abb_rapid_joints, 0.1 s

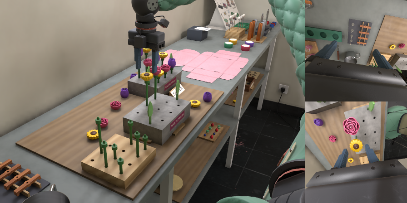R joints 138 36 -119 114 -54 79 -30, 637 -101 217, 0 0 -100, -100 -8 0, 52. L joints 130 55 -111 92 112 -102 35, 766 418 280, 0 0 -100, 0 -100 0, 110. Torso joints 470. Camera 102 621 565, 51 -72 -47, -82 -58 0
T_ROB_R: MoveAbsJ [138.5,36.4,-118.5,114.1,-54.4,79.3,-29.9], vmax, fine, tool0;
T_ROB_R: g_MoveTo 51.9;
T_ROB_L: MoveAbsJ [130.1,55.0,-111.0,91.7,112.3,-101.7,34.8], vmax, fine, tool0;
T_ROB_L: g_MoveTo 110.0;
Set_torso [469.7];

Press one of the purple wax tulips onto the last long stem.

T_ROB_R: MoveAbsJ [139.4,35.4,-119.2,110.9,-52.8,80.6,-28.9], vmax, fine, tool0;
T_ROB_L: MoveAbsJ [130.1,54.9,-111.0,91.6,112.4,-101.8,34.8], vmax, fine, tool0;
